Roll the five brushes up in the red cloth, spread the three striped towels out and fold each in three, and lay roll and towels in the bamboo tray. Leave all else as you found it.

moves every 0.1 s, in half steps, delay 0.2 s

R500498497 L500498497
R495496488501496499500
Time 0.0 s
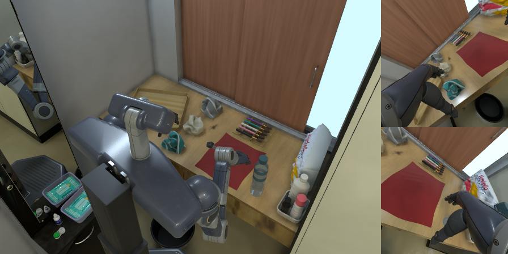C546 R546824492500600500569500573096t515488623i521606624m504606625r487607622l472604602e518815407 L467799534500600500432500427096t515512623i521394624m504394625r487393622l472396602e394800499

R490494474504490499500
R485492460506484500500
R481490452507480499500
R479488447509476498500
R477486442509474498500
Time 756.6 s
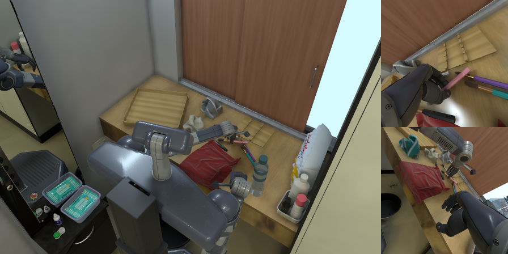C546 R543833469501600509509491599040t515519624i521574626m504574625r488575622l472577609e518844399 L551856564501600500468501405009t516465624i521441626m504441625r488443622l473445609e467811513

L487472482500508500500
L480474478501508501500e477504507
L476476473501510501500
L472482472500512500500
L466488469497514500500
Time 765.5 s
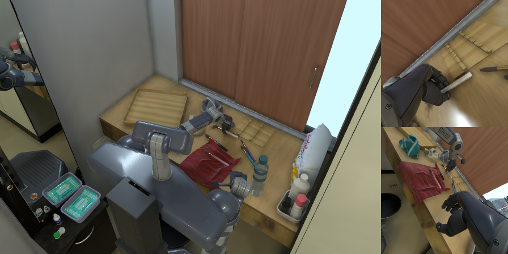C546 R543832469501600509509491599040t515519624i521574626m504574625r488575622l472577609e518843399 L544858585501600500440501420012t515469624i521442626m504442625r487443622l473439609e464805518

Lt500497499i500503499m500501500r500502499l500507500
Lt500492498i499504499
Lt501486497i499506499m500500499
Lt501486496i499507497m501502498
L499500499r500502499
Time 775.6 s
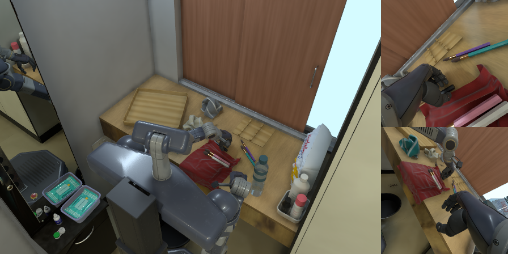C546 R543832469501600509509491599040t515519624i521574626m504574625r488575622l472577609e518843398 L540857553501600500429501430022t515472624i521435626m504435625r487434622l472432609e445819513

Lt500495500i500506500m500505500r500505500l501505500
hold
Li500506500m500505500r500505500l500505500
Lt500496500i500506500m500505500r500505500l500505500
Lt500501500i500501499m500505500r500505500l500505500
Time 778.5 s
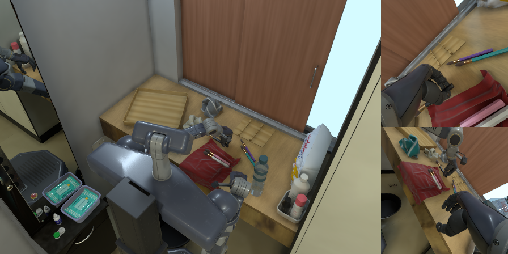C546 R543833469501600509509491599040t515519624i521574626m504574625r488575622l472577609e518844399 L541851554501600500429501430010t515468625i521443626m505443625r487446622l472447609e447816516

L489474467512498489500
L488476460515498487500
L488480457516498485500
L488486457515498487500
L491494460512500486500
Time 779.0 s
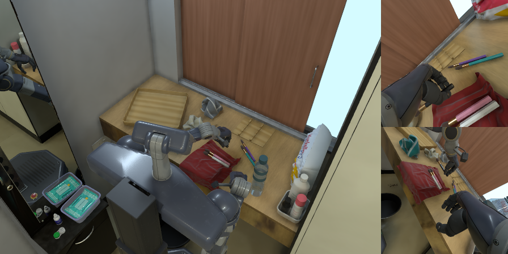C546 R543832469501600509509491599040t515519624i521574626m504574625r488575622l472577609e518844399 L539843545511599512431516430010t516468625i521443626m505443625r487446622l472447609e440822511

L493500463511500488500
L493502463512498489500e479526465
L492504464512498489500
L492504464512500489500
L493504463513500488500
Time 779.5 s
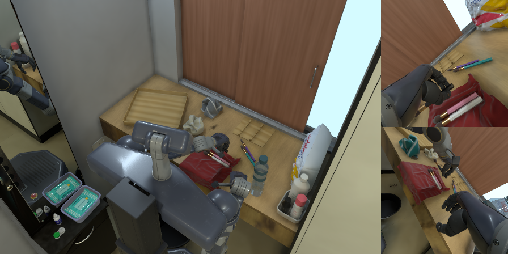C546 R543832469501600509509491599040t515519624i521574626m504574625r488575622l472577609e518843398 L537843536523595523434532432010t516468625i521443626m505443625r487446622l472447609e434831501

L493504463513498488500
L493506466512498489500
L493508469512500489500
L494510473509500492500e486520443
L494514476506498495500e491514454
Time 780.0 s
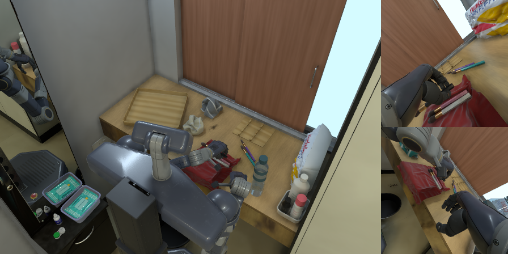C546 R543832469501600509509491599040t515519624i521574626m504574625r488575622l472577609e518843398 L535844527533588534439547436010t516468625i521443626m505443625r487446622l472447609e429839483

L495518480e494512452
L497518481503500497500e496512447
L494520481503500497500e493508447
L495518483503500497500e495506453
L498508489e499504472
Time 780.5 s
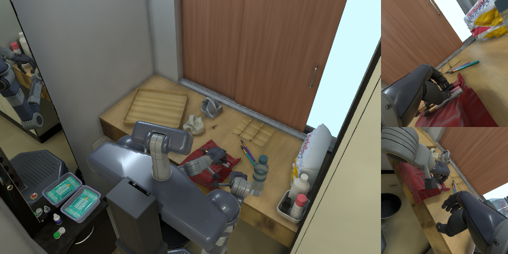C546 R543833469501600509509491599040t515519624i521574626m504574625r488575622l472577609e518843399 L534849522536585538442552438010t516468625i521443626m505443625r487446622l472447609e427842469

L499502496501500499500
hold
hold
L502506496
L504514496
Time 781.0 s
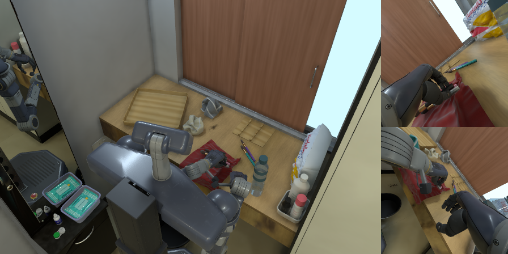C546 R543833469501600509509491599040t515519624i521574626m504574625r488575622l472577609e518843399 L535850521537584539442554438010t516468625i521443626m505443625r487446622l472447609e427843466

L504518496
L503518497
L501512499
L499508499
L499508499
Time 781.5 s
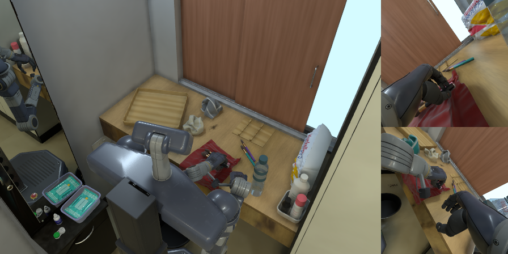C546 R543833469501600509509491599040t515519624i521574626m504574625r488575622l472577609e518843399 L536854520537585539442553438010t516468625i521443626m505443625r487446622l472447609e427843465

L497506500
L499502499
L499500499i500510497l500501500
Lt500487496i500507497m500501499r500500499l500498500
L500498500t500495499i500501499m499498500r500496500l500494500
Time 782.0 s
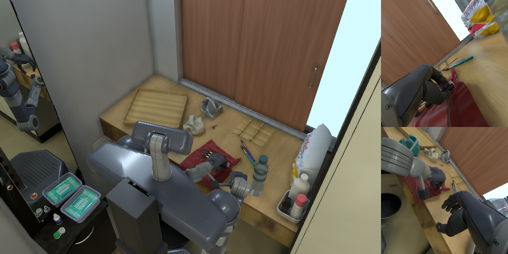C546 R543833469501600509509491599040t515519624i521574626m504574625r488575622l472577609e518843399 L536856520537585539442553438010t516468625i521443626m505443625r487446622l472447609e426843466

L501496501t499501499i499495499m499494500r500493500l500491500
L501496501t499502499i500495499m500494500r500495500
Lt499503499i500495499r500494500l500493500
Lt500502500i500497500l500495500
Li500499500
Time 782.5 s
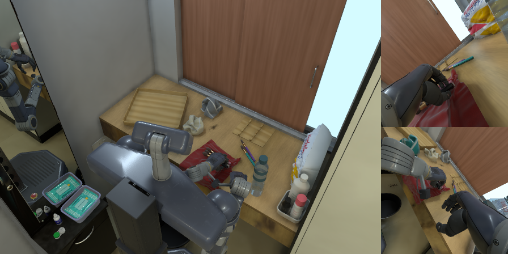C546 R543833469501600509509491599040t515519624i521574626m504574625r488575622l472577609e518843399 L536856521537585539442553438017t515469624i521437625m504437625r487439621l472438609e428843464

L499498499t500504501i500497501m500496501r500495500l500495500
L497494497m500496500
L496492493t500503500
L493490493i500499500m500499500
L495488494t500501500i500498500m500499500r500499500l500498500
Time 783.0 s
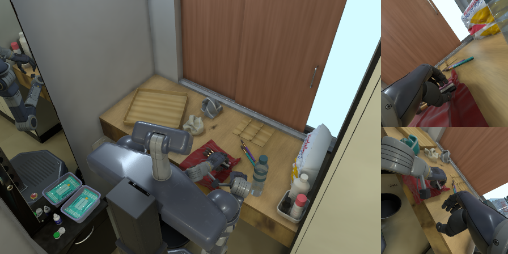C546 R543833469501600509509491599040t515519624i521574626m504574625r488575622l472577609e518843399 L536855520537585539442553438025t515473625i521433626m504433625r487432622l472431609e427843464

L494478497
L497468497i500499500e512502492
L500464497e510500508
L500464497
L499478499
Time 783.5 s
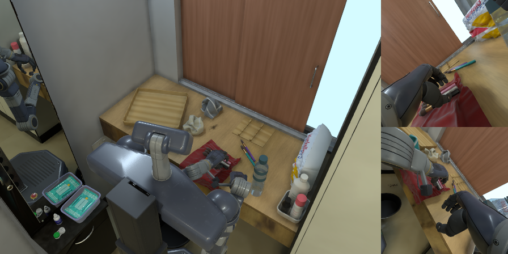C546 R543832469501600509509491599040t515519624i521574626m504574625r488575622l472577609e518843399 L535848519537585539442553438028t515474625i521432626m504432625r487431622l472429609e428843466

hold
hold
L509496510494504505500
L526492520491510511500
L537486523489512512500
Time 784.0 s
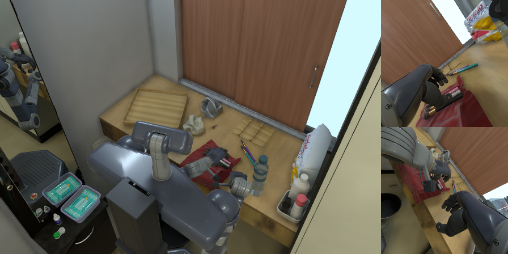C546 R543832469501600509509491599040t515519624i521574626m504574625r488575622l472577609e518843399 L536846520535586537441551438028t515474625i521432626m504432625r487431622l472429609e429842473

L540486529487512515500
L545484529485516516500
L548484529484516518500e552438599
L550488528484516518500e554434583
L554496527486518518500
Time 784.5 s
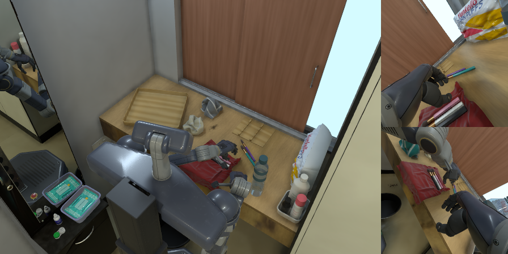C546 R543833469501600509509491599040t515519624i521574626m504574625r488575622l472577609e518843398 L547843527527593523428536441028t515474625i521432626m504432625r487431622l472429609e438833498

L557504524488518519500
L561508523488520519500
L563512522489520521500
L563514522489520521500
L556512520491518517500
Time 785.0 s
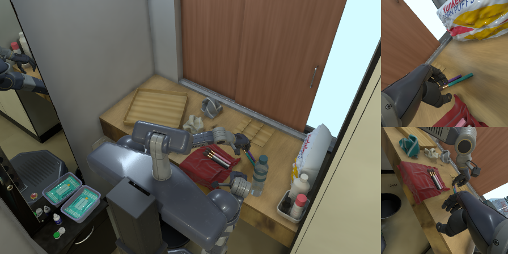C546 R543833469501600509509491599040t515519624i521574626m504574625r488575622l472577609e518843398 L564844534509599506412510453028t515474625i521432626m504432625r487431622l472429609e459811516

L531506510494510508500
hold
hold
L496502501
hold
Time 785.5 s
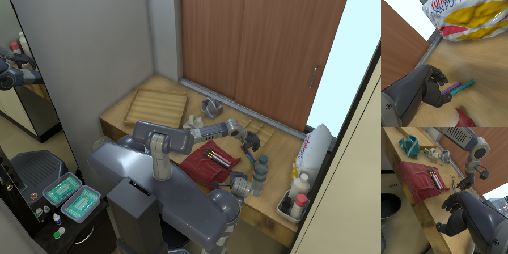C546 R543832469501600509509491599040t515519624i521574626m504574625r488575622l472577609e518843398 L572845536501600500408501460028t515474625i521432626m504432625r487431622l472429609e470804516

hold
L499508493t501498500i500502500r500502500l500502500
L496516487t501494499i500504499m500501500
L495520486t500499500i500502500m500502500
L496520487
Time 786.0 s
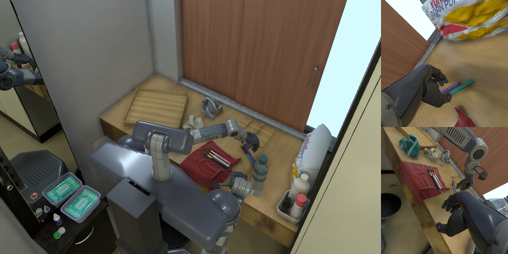C546 R543833469501600509509491599040t515519624i521574626m504574625r488575622l472577609e518843398 L571848535501600500408501460025t515472624i521433626m504432625r487433622l472430609e469805515

L498520486
L498520486t500501500
L498518491
L497516497
L499514499
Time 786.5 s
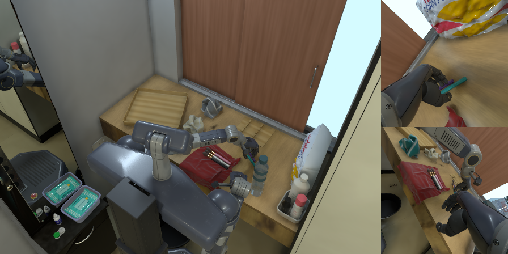C546 R543833469501600509509491599040t515519624i521574626m504574625r488575622l472577609e518843398 L571853532501600500408501460024t515473624i521434626m504434625r487433622l472431609e469808513

L499510499
L503506500
L506506503
L508506503
L508506503
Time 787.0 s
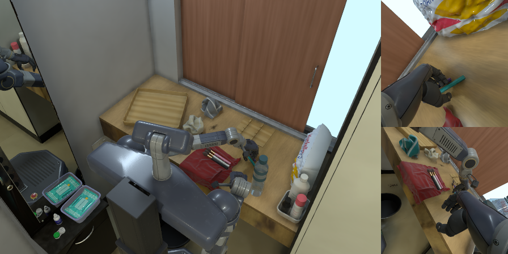C546 R543832469501600509509491599040t515519624i521574626m504574625r488575622l472577609e518843398 L572856533501600500408501460024t515473624i521434626m504434625r487433622l472431609e469809513

L507506502
L504506502
hold
hold
L496502498
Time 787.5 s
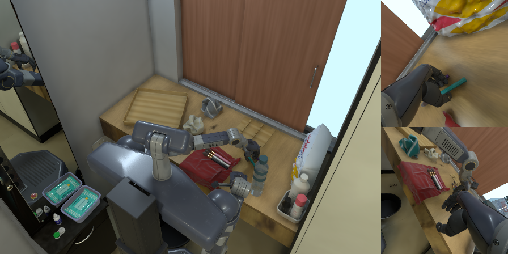C546 R543832469501600509509491599040t515519624i521574626m504574625r488575622l472577609e518843398 L574858534501600500408501460024t515473624i521434626m504434625r487433622l472431609e472808512

L494502497t500496500i500505500m500503501r500504500l500504500
Lt500495500i500506500m500504501r500505500l500505500
Lt500495500i500506500m500505500r500505500l501505500
Lt500495500i500506500m500505500r500505500l501505500
Lt500496500i500506500m500505500r500505500l500505500
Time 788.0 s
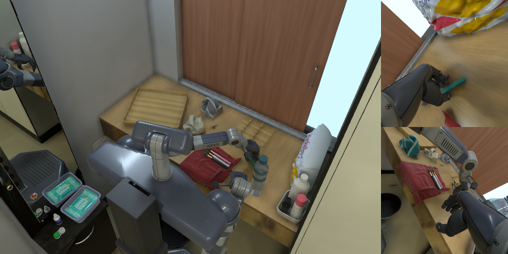C546 R543832469501600509509491599040t515519624i521574626m504574625r488575622l472577609e518843398 L573858533501600500408501460015t515469624i521439626m504438625r487438622l472435609e471808512

Lt500495500i500507500m500505500r500505500l500505500
Lt500499500i500502500m500506500r500505500l500505500
Lt500495498i500504498m500501499r500507500l500507500
Lt501491497i499505498m500501499l500506500
Lt501486495i499507497m500501498r501502499
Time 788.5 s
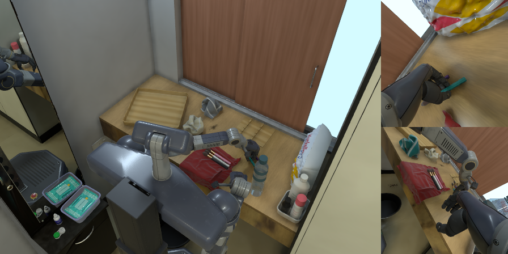C546 R543833469501600509509491599040t515519624i521574626m504574625r488575622l472577609e518843398 L574858533501600500408501460010t515468625i521444626m504444626r487445622l472443609e471808512

Lt501485496r501503499
hold
Lt501487496r500503499
Lm500502499
Lr501504498
L499500499
L499492499e500492506
L499482499
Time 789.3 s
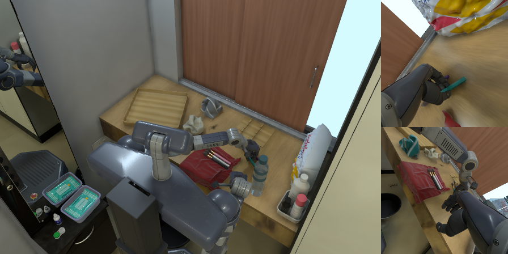C546 R543832469501600509509491599040t515519624i521574626m504574625r488575622l472577609e518843398 L573858533501600500408501461008t515467624i521444626m504443625r487445622l472447609e471808512

L496474498i500508497r500502499
L492472500
L487468498500496500500
L483464496500492500500
L473464497500490500500
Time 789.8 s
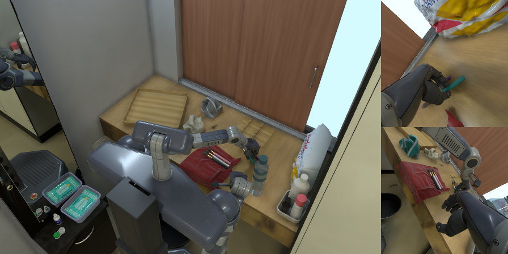C546 R543832469501600509509491599040t515519624i521574626m504574625r488575622l472577609e518843398 L572853533501600500408501460008t516467624i522444626m504443625r487446622l472447609e470807514

L465468497500488500500
L455476498500486500500
L446486500500484500500
L439494501500482500500e456518508
L436498501499482501500
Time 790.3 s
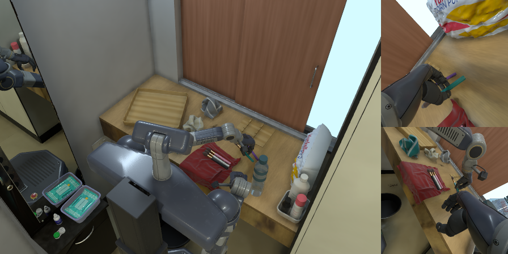C546 R543832469501600509509491599040t515519624i521574626m504574625r488575622l472577609e518843398 L563845533502600500414502450008t516467624i522444626m504443625r487446622l472447609e461810516

L435500502499484501500
L435500502500484500500
L439500501501482501500
L446502500500482503500
L456506499499488501500t499487496m500501500
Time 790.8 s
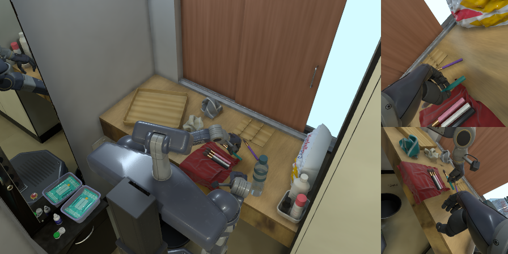C546 R543832469501600509509491599040t515519624i521574626m504574625r488575622l472577609e518844399 L546845534502600500423502436008t516467624i522444626m504443625r487446622l472447609e448817515

L466510501
L475512499501498501500
L479512498501496501500
L480512499e483506496
L482512498499498501500e483504496
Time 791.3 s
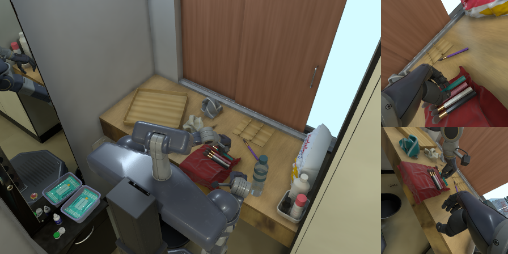C546 R543832469501600509509491599040t515519624i521574626m504574625r488575622l472577609e518844399 L536847534501600501429501429008t515467624i522444626m504443625r487446622l472447609e441821512

hold
hold
hold
L501506499501498501500
L503512497503498503500
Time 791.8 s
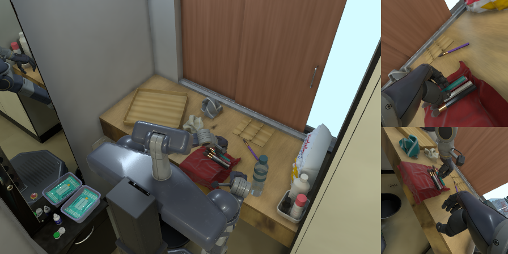C546 R543832469501600509509491599040t515519624i521574626m504574625r488575622l472577609e518843398 L533849534501600500430500428008t515467624i522444626m504443625r487446622l472447609e439822511

L505516493
L505514493504500502500
L502510496
L500508497
L500506500
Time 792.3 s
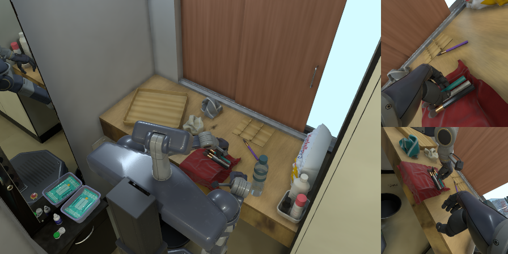C546 R543833469501600509509491599040t515519624i521574626m504574625r488575622l472577609e518843399 L534853534499600503431501428008t515467624i522444626m504443625r487446622l472447609e440823510

L500504500
L499502499
Lt499491497i499506498
Lt500497499i500502499m500501500r500501500
Lt500501500i500499500m500499500r500499500l500499500
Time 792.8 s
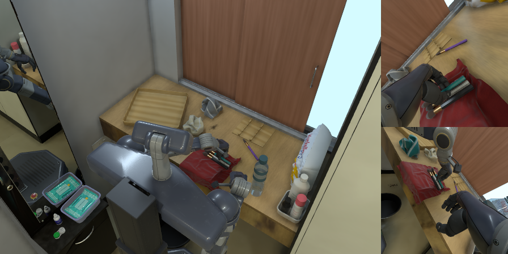C546 R543832469501600509509491599040t515519624i521574626m504574625r488575622l472577609e518843399 L534854534499600503431501428008t515467624i522444626m504443625r487446622l472447609e440823510

Lt500502500i500498500m500497500r500497500l500497500
Lt500503500i500497500m500496500r500496500l500496500
Lt500503500i500496500m500496500r500496500l500496500
Lt500501500i500495500m500497500r500494500l500494500
Lt500499500m500498500r500494500l500491500
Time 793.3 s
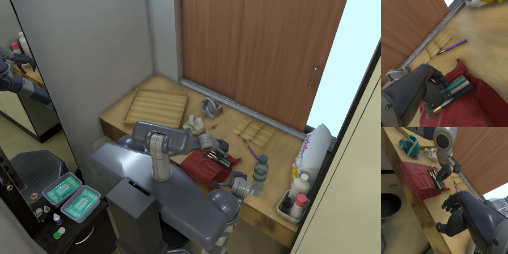C546 R543832469501600509509491599040t515519624i521574626m504574625r488575622l472577609e518843399 L534854534499600503431501428014t515470624i522441626m504440625r487443622l472444609e440823510

L499498499r500496500
L499494499m500499500
L499490499t500503500i500497500m500496500r500496500l500495500
L499478499t500504500i500496500m500495500r500496500l500495500
L499468499
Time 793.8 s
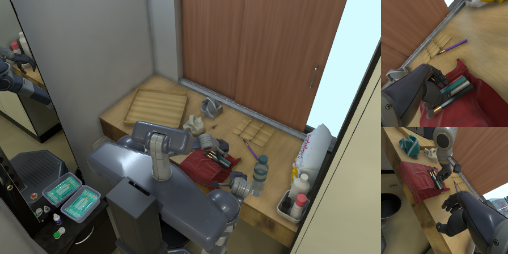C546 R543832469501600509509491599040t515519624i521574626m504574625r488575622l472577609e518843399 L534854534499600503431501428018t515470624i521437626m504437625r487436622l472435609e440823510

L499464499
L500466497
L500480497
L499494499
L499498499
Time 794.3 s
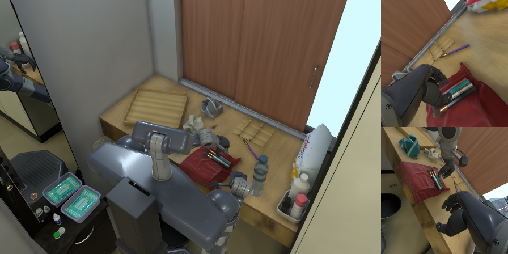C546 R543832469501600509509491599040t515519624i521574626m504574625r488575622l472577609e518843398 L534846534499600503431501428026t515474624i522433626m504433625r487433622l472430609e442820513

hold
L504498499
L528494510499508499500e518480516
L551490521497516500500
L563486524499518499500
L565486524497520497500
